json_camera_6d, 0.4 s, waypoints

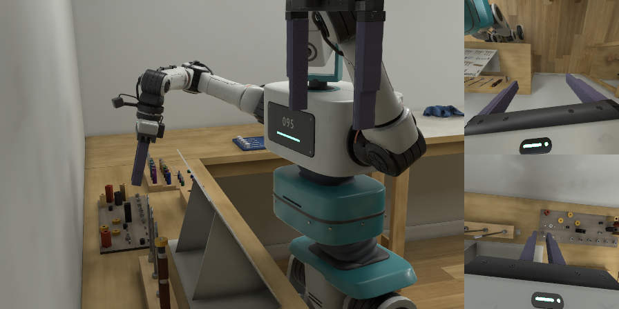R -252 65 1422, -22 95 21, -20 -26 95, 25. L 119 -56 669, 2 96 26, 42 23 -88, 128. Base. Camera 635, -2 -96 -27
{"right": {"position": [-0.252, 0.065, 1.422], "rotation": [-0.956, -0.163, -0.246, -0.199, -0.255, 0.946], "gripper": 0.025}, "left": {"position": [0.119, -0.056, 0.669], "rotation": [0.905, -0.132, 0.404, 0.425, 0.230, -0.876], "gripper": 0.128}, "base": [0.000, 0.000, 0.000]}

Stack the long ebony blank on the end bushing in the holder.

{"right": {"position": [-0.297, 0.094, 1.564], "rotation": [-0.959, -0.191, -0.208, -0.155, -0.259, 0.953], "gripper": 0.028}, "left": {"position": [0.119, -0.056, 0.669], "rotation": [0.905, -0.132, 0.404, 0.425, 0.229, -0.876], "gripper": 0.128}, "base": [0.000, 0.000, 0.000]}
